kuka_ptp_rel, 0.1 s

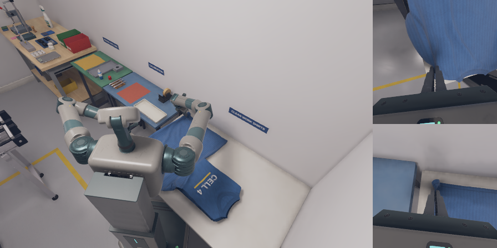R joints 81 14 -107 62 -114 70 96, 801 -150 44, 31 -24 -92, -61 -79 0, 4. L joints 86 46 -118 131 -105 60 -132, 387 176 51, -13 -17 -98, -60 -77 22, 5. Torso joints 758. Base. Camera -418 -316 1276, 67 9 -74, 13 -99 0

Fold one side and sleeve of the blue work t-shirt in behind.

R: PTP_REL {A1 0.45, A2 1.47, A3 0.11, A4 2.29, A5 -0.24, A6 0.01, A7 0.79}
R: GRIP(5.4)
L: PTP_REL {A1 0.34, A2 -1.66, A3 0.36, A4 1.66, A5 -1.13, A6 2.02, A7 3.64}
L: GRIP(6.7)
